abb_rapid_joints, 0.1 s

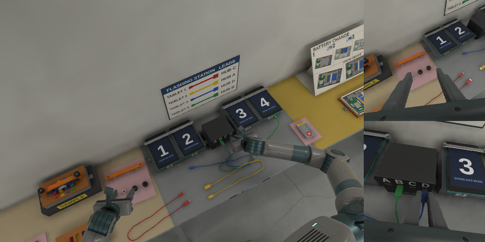R joints 37 35 -53 110 -162 80 57, 682 -202 879, 65 -1 -76, -1 -100 0, 15. L joints 94 83 -92 126 -104 55 25, 577 393 1113, 58 -25 -78, -39 -92 0, 60. Torso joints 789. Base. Camera 110 217 2179, 52 -14 -84, -43 -90 -11
T_ROB_R: MoveAbsJ [37.3,35.2,-53.3,110.0,-162.5,79.6,56.6], vmax, fine, tool0;
T_ROB_R: g_MoveTo 15.0;
T_ROB_L: MoveAbsJ [94.0,82.7,-92.3,125.7,-104.0,54.7,25.0], vmax, fine, tool0;
T_ROB_L: g_MoveTo 60.4;
Set_torso [788.6];
Set_base [0.0,0.0,0.0];

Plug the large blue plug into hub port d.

T_ROB_R: MoveAbsJ [38.0,34.5,-53.3,108.0,-162.3,78.6,55.9], vmax, fine, tool0;
T_ROB_R: g_MoveTo 0.0;
T_ROB_L: MoveAbsJ [93.9,82.5,-92.3,125.5,-104.0,54.7,24.9], vmax, fine, tool0;
Set_base [0.1,0.1,0.0];
